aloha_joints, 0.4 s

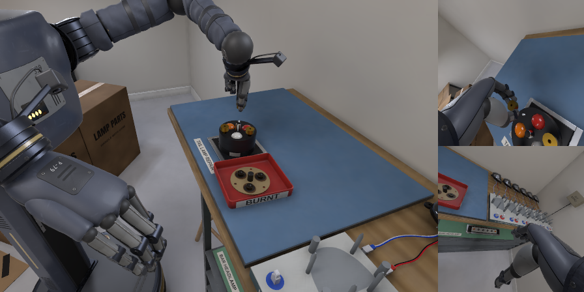R joints 68 70 -44 136 70 -95 58, 431 -262 207, 0 0 -100, 100 0 0, 96, tips 15 -12 123, 21 106 124, 4 106 125, -13 107 122, -28 104 102. L joints 112 35 -117 95 87 -106 146, 540 277 138, 0 -1 -100, 6 -100 1, 16, tips 15 -31 124, 24 -61 125, 6 -63 125, -10 -42 56, -22 -42 51. Torso joints 692. Base. Camera 595 -431 497, -14 79 -59, 98 18 1
[1.953, 0.616, -2.046, 1.649, 1.516, -1.845, 2.543, 0.17, 0.015, -0.031, 0.124, 0.024, -0.061, 0.125, 0.006, -0.063, 0.125, -0.010, -0.042, 0.056, -0.022, -0.042, 0.051, 1.194, 1.213, -0.772, 2.378, 1.223, -1.661, 1.013, 1.00, 0.015, -0.012, 0.123, 0.021, 0.106, 0.124, 0.004, 0.106, 0.125, -0.013, 0.107, 0.122, -0.028, 0.104, 0.102, 0.692, 0.000, 0.000, 0.000]

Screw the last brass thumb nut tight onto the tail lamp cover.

[1.958, 0.475, -2.159, 1.437, 1.804, -1.861, 2.851, 0.01, 0.017, -0.047, 0.119, 0.023, -0.053, 0.123, 0.006, -0.054, 0.122, -0.010, -0.043, 0.056, -0.022, -0.042, 0.051, 1.196, 1.213, -0.770, 2.379, 1.225, -1.662, 1.014, 1.00, 0.015, -0.012, 0.123, 0.021, 0.106, 0.124, 0.004, 0.106, 0.125, -0.013, 0.107, 0.122, -0.028, 0.104, 0.102, 0.692, 0.000, 0.000, 0.000]
